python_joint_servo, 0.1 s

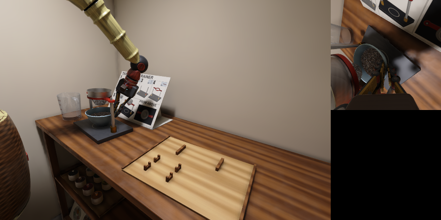R joints 17 28 38 72 19 65 -63, 569 -80 91, -26 39 -88, 49 -73 -47, 8. Torso joints 293. Base. Camera 80 -757 384, 76 56 -32, 60 -80 3
arm.servo_j([0.299, 0.496, 0.668, 1.250, 0.328, 1.137, -1.095])
arm.gripper.move(0.008)
torso.move(0.293)
base.move(0.000, 0.000, 0.000)

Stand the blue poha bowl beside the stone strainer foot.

arm.servo_j([0.304, 0.511, 0.667, 1.241, 0.334, 1.148, -1.103])
arm.gripper.move(0.000)
